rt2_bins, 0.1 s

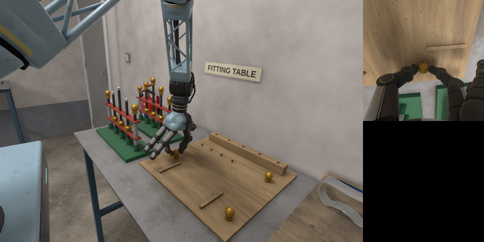R 610 363 50, -5 0 -100, -100 -1 5, 23, tips 0 -25 176, 30 124 157, 0 22 179, -30 125 157. Camera 219 -256 466, 52 78 -36, 84 -54 4

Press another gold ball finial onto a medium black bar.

0 128 128 128 128 128 128 245 128 139 124 128 124 132 128 113 121 128 126 130
